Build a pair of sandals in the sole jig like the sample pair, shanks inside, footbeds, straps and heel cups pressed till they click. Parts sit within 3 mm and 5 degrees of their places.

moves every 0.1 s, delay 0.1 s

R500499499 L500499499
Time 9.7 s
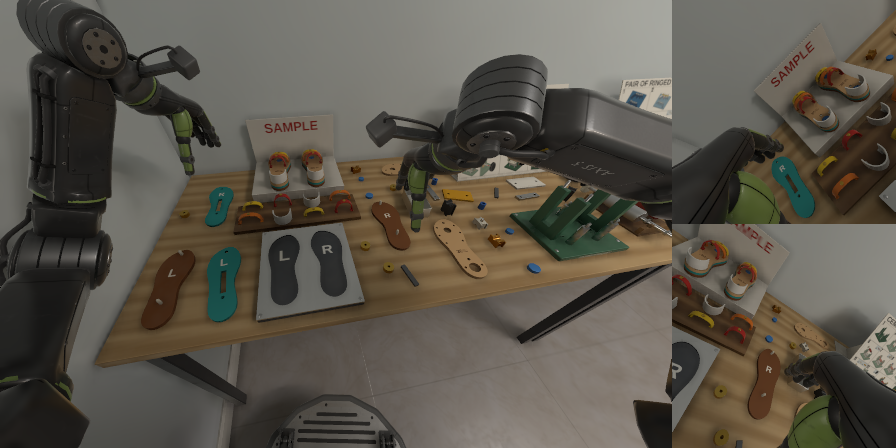C544 R534567334500600500503500600096t515488623i521606624m504606625r487607622l472604602e606539293 L430556361500600500499500400096t515512623i521394624m504394625r487393622l472396602e401568301 E501544

R500496499 L500496499
R500490499e500491500 L501490499e500491500
R501482499e500483500 L501482499e500483500
R501476499e500478500 L500475499e501477501
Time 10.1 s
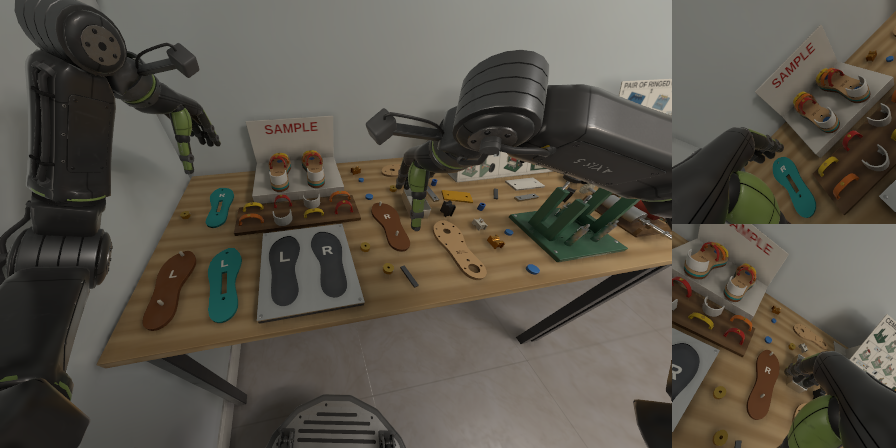C544 R534567334500600500503500600096t515488623i521606624m504606625r487607622l472604602e606540293 L430556361500600500499500400096t515512623i521394624m504394625r487393622l472396602e401569302 E501544

R500475499e499478500 L500474499e501477501
R500477499e499480500 L501477499e501479501
R500482498e500483500 L501482498e500483500
R501483499e500484500 L500483498e500484500
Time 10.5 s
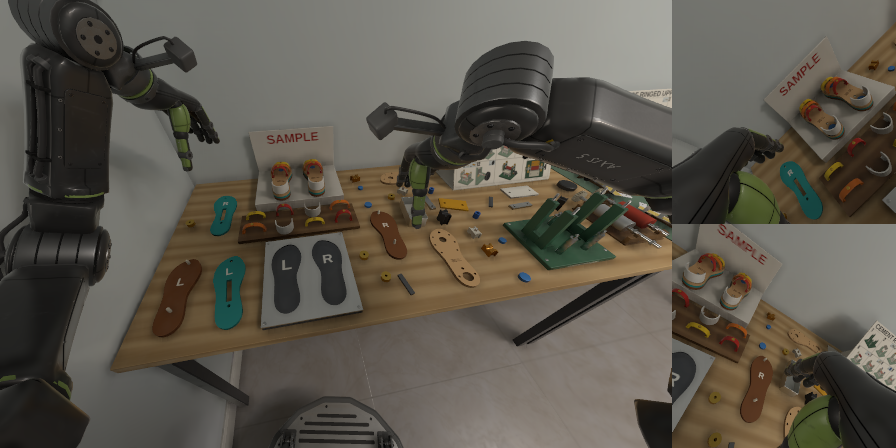C544 R534565334500600500503500600096t515488623i521606624m504606625r487607622l472604602e606539293 L430554361500600500499500400096t515512623i521394624m504394625r487393622l472396602e401567302 E501544

R501483499e500484500 L500483499e500484500
R501484499e500485501 L500484499e500485500
R500490499e501488501 L501490499e499490498
L501496499
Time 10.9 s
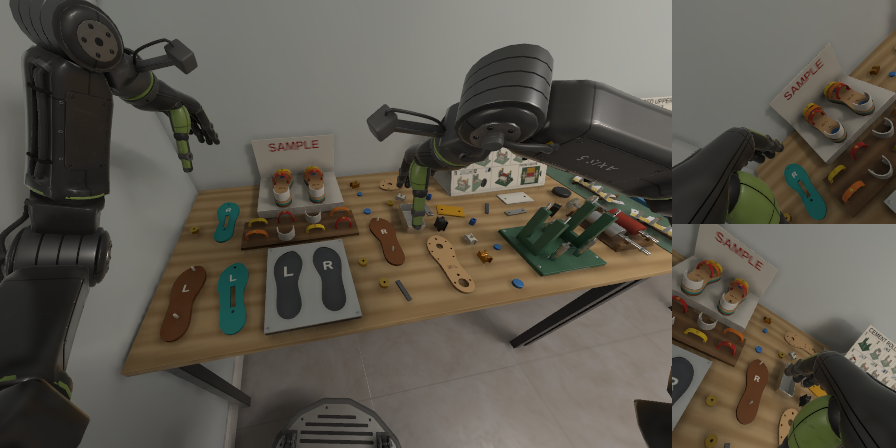C544 R534566334500600500503500600096t515488623i521606624m504606625r487607622l472604602e606539293 L430555361500600500499500400096t515512623i521394624m504394625r487393622l472396602e401568302 E501544

hold
hold
hold
hold
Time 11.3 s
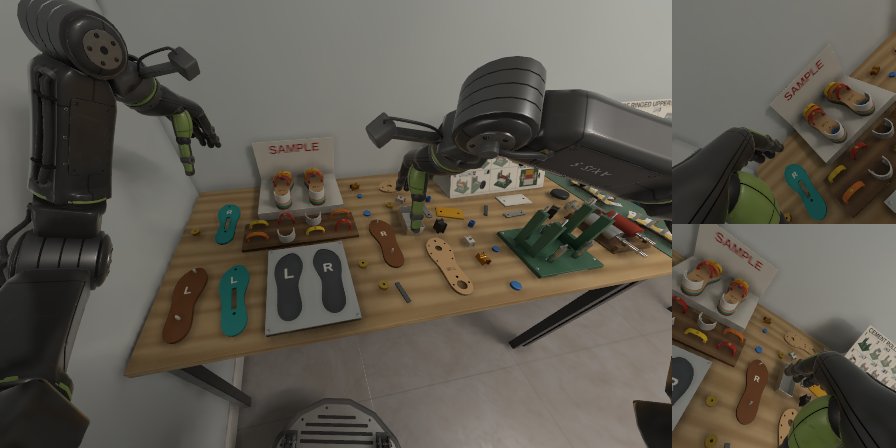C544 R534567334500600500503500600096t515488623i521606624m504606625r487607622l472604602e606539293 L430557361500600500499500400096t515512623i521394624m504394625r487393622l472396602e401568301 E501544

R500499498
R500501497499500501500
R500503495496501502500
R500506492494502504500
R499509489491502505500
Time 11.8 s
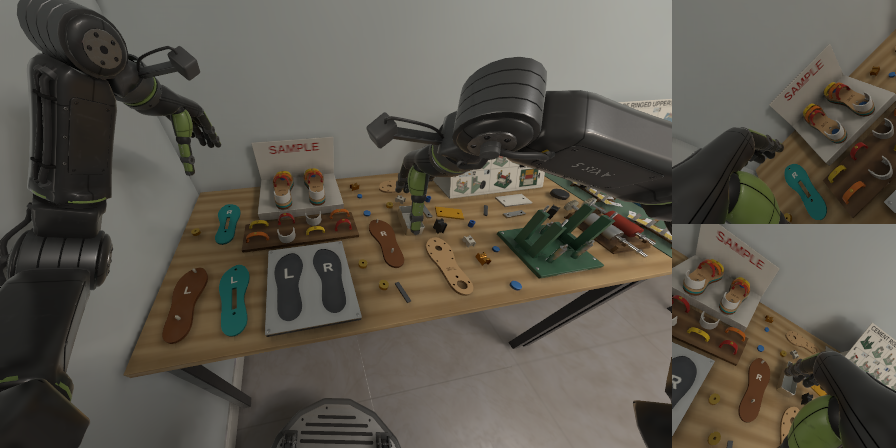C544 R534568333498600497503503600096t515488623i521606624m504606625r487607622l472604602e607540293 L430556361500600500499500400096t515512623i521394624m504394625r487393622l472396602e401568301 E501544

R499512485488503506500
R498513482486504508500
R497513479484504509500
R494512477482504511500e504518499
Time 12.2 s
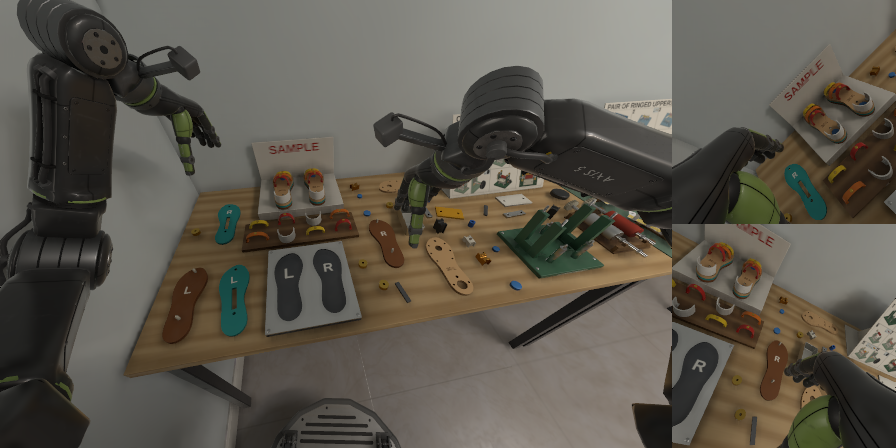C544 R533574326488597480507520598096t515488623i521606624m504606625r487607622l472604602e608543292 L430556361500600500499500400096t515512623i521394624m504394625r487393622l472396602e401568301 E501544

R488511475480504513500e504517499
R480507474478503516500
R471501474476503521500
R465495476474505524500e500515501 Le500500500
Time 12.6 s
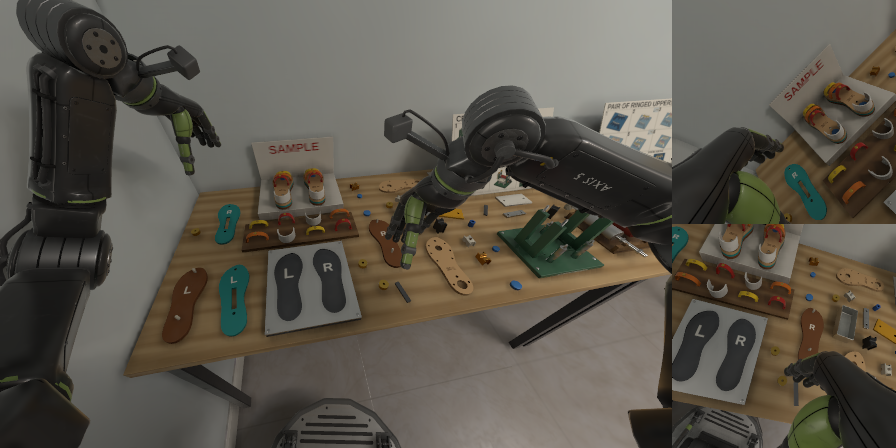C544 R526578315468583454505550587096t515488623i521606624m504606625r487607622l472604602e610550292 L430556361500600500499500400096t515512623i521394624m504394625r487393622l472396602e401568301 E501544

R462487478472507526500e500512501
R462479481470509527500e499513501
R464471487466511527500e499516501
R468465496463514527500e498517501
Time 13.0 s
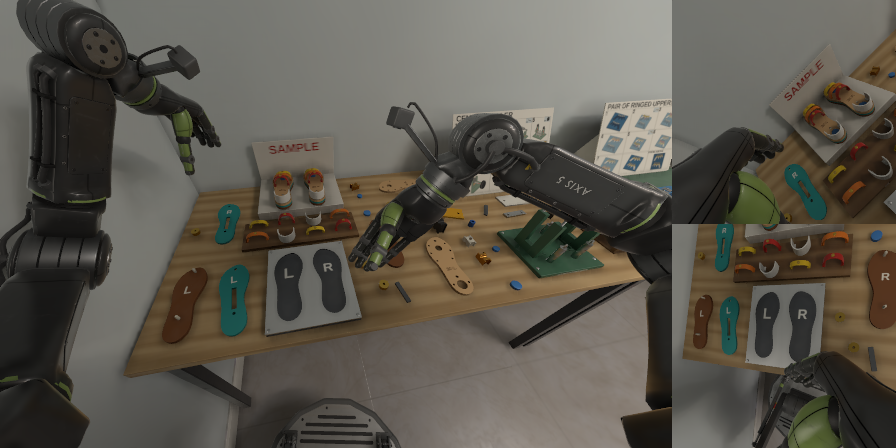C544 R509571305438540432487579559096t515488623i521606624m504606625r487607622l472604602e609556292 L430556361500600500499500400096t515512623i521394624m504394625r487393622l472396602e401568301 E501544

R473460508461516527500e497519501
R478458519457518526500e496521501
R485460532454519525500e498519499
R493466546452520523500e497519499
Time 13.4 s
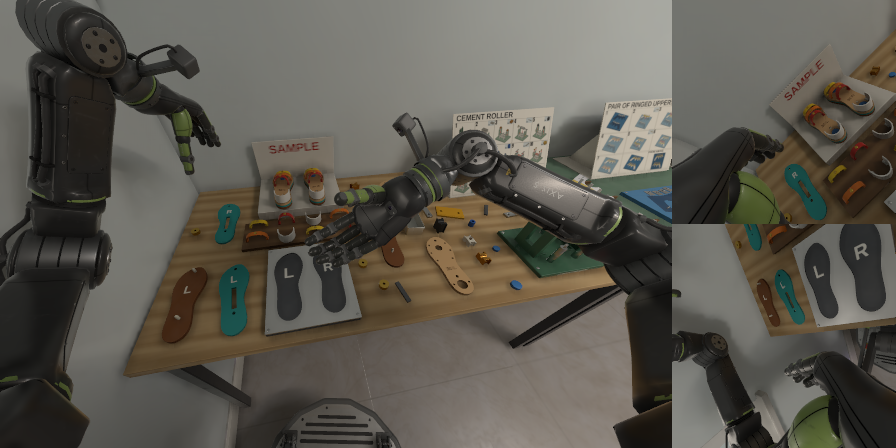C544 R496552308420472446460591513096t515488623i521606624m504606625r487607622l472604602e608564293 L430556361500600500499500400096t515512623i521394624m504394625r487393622l472396602e401568301 E501544

R500476556450521521500e497520498
R502488561449521519500e497519498
R500502557449520515500e494515501
R495516547451518511500e493511503
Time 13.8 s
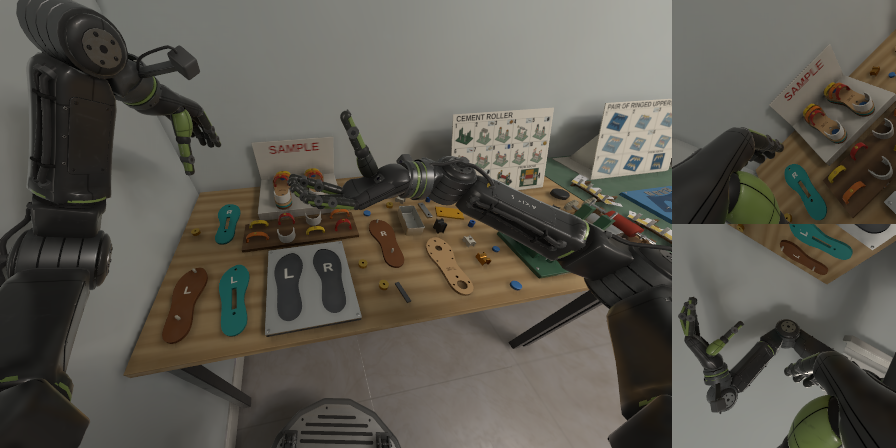C544 R495540334430429510430565469096t515488623i521606624m504606625r487607622l472604602e607571292 L430556361500600500499500400096t515512623i521394624m504394625r487393622l472396602e401568301 E501544

R492528539453516507500e492508504
R494536535453515504500e492505505
R498535532453514504500
R503530528454514503500
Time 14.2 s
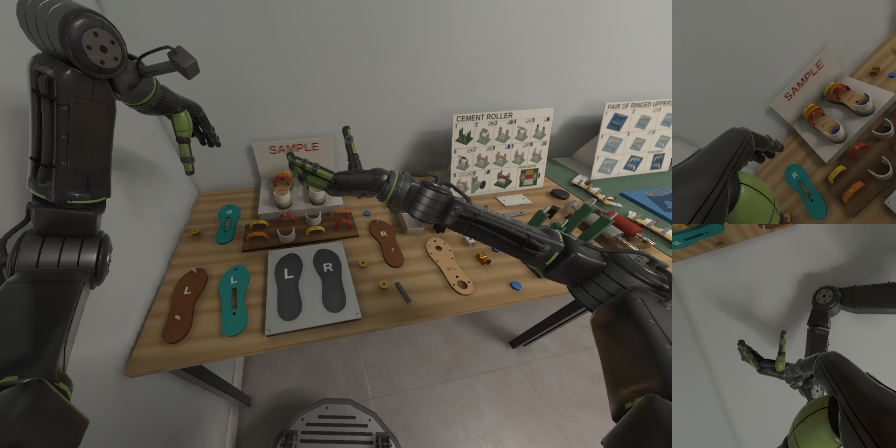C544 R493552356448453571414526455096t515488623i521606624m504606625r487607622l472604602e604575294 L430556360500600500499500400096t515512623i521394624m504394625r487393622l472396602e401568301 E501544

R505526521457513502500e494489508
R505526513460511501500e494492507
R504528504461510500500e494491507
R504528496462509499500e494488507
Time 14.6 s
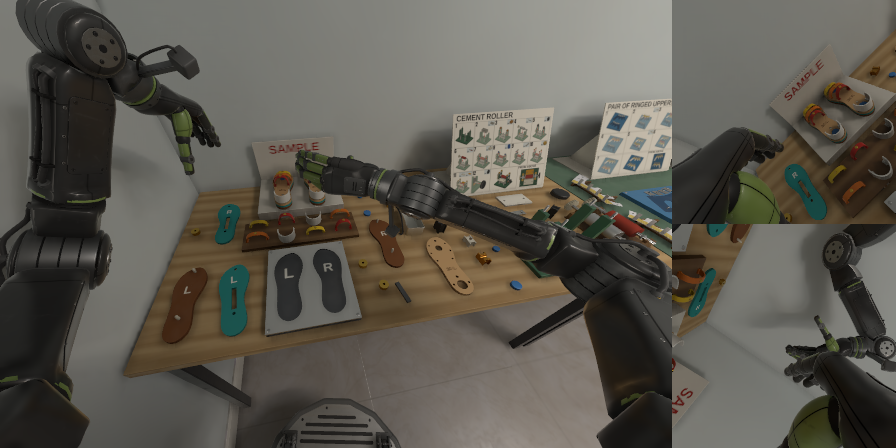C544 R495567367466508594406495466096t515488623i521606624m504606625r487607622l472604602e601572297 L430556360500600500499500400096t515512623i521394624m504394625r487393622l472396602e401568301 E501544

R503528488463507498500e495489506
R503525482466506496500e494491506
R504523478468505495500e496490505
R507523476470505495500e496492504
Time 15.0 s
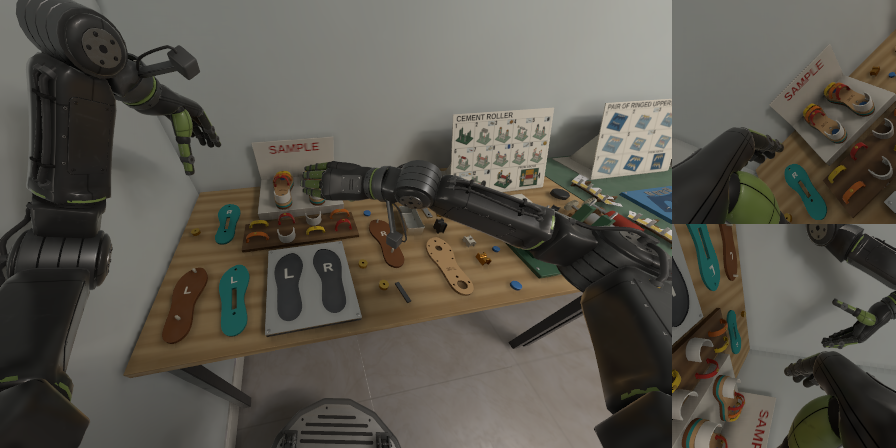C544 R497581362477558578403484484096t515488623i521606624m504606625r487607622l472604602e599568299 L430556360500600500499500400096t515512623i521394624m504394625r487393622l472396602e401568301 E501544

R511525477470506495500
R516527480471507495500
R520529483472508495500
R522529485474508495500
